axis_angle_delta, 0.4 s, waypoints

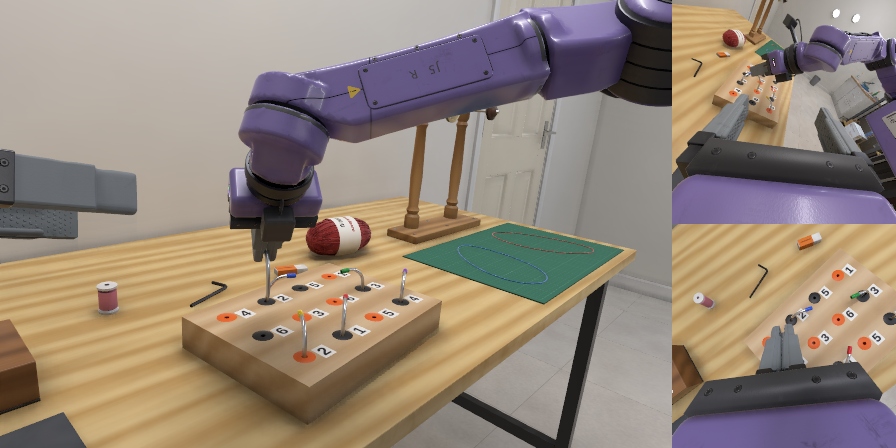R 657 72 141, 58 -20 -78, -33 -94 0, 5. L 540 284 237, 18 -96 -21, -89 -25 39, 94. Camera 157 337 327, 77 -58 -26, -59 -81 6

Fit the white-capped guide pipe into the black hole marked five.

right position: 5.9 -5.2 1.3; rotation: 0.00 -0.08 1.00 27.7; gripper: 0.0
left position: 0.0 -0.1 0.0; rotation: 0.78 0.50 0.38 0.1
